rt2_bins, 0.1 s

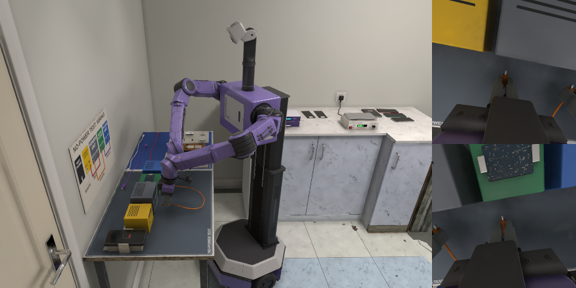R 512 51 55, 15 -8 -99, -42 -91 0, 10. L 577 185 54, 15 -7 -99, -43 -90 0, 10. Base. Camera 868 1299 944, -39 -80 -46, -90 44 0

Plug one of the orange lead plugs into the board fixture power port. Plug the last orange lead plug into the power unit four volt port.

0 132 126 128 128 128 128 255 132 126 128 128 128 128 255 128 128 128
